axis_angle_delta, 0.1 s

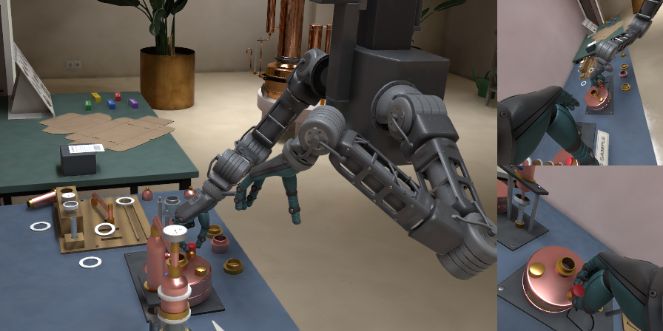R 467 -17 103, -1 0 -100, 100 1 -1, 17, tips 14 31 124, 24 63 125, 6 62 124, -10 42 56. L 389 299 332, 0 0 -100, -58 82 0, 96, tips 15 12 123, 21 -106 124, 4 -106 125, -13 -107 122. Base. Camera 839 1360 851, -33 -88 -35, -94 33 5

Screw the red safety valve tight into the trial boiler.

right position: 0.0 0.2 0.1; rotation: -0.01 -0.02 -1.00 20.5; gripper: 0.2; thumb: 0.4 1.0 -0.3; index: -0.1 -0.6 -0.2; middle: 0.0 -0.3 -0.1; ring: 0.0 0.1 0.0
left position: 0.0 0.0 0.0
base: 0.0 0.0 0.0
